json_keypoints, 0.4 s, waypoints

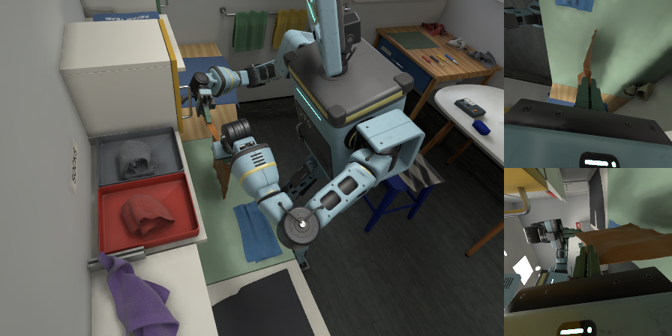R 432 -207 240, 7 98 -18, 12 -19 -97, 2. L 424 3 244, -1 -38 -93, 100 -1 -1, 2. Base. Camera 657 667 1012, -30 -59 -75, -93 35 10
{"right": {"points": [423.3, -324.3, 261.8, 430.5, -204.5, 251.0, 433.2, -208.6, 229.7]}, "left": {"points": [424.9, 47.6, 355.1, 435.1, 2.5, 243.8, 413.1, 2.7, 244.0]}, "base": [0.0, 0.0, 0.000]}

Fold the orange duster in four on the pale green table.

{"right": {"points": [421.8, -324.5, 254.9, 429.2, -204.9, 243.1, 431.6, -208.6, 223.6]}, "left": {"points": [421.3, 47.9, 351.1, 432.2, 2.7, 239.8, 408.7, 2.9, 239.9]}, "base": [0.1, 0.0, 0.000]}
